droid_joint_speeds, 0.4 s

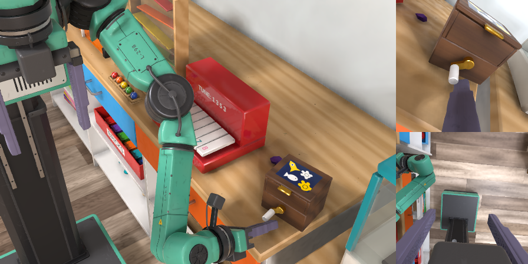R joints 133 16 -96 88 131 -98 73, 416 6 409, 0 0 -100, 0 -100 0, 80. L joints 52 22 -102 52 27 -104 3, 477 383 19, -3 94 -34, 77 24 59, 0. Torso joints 755. Camera 874 -74 766, -64 43 -64, 55 83 1

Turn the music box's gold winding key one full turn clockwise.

[0.00, 0.00, 0.00, 0.00, 0.00, 0.00, 0.00, 0.00, 0.18, 0.18, -0.28, 0.46, 0.28, -0.15, -1.54, 1.00, 0.002]
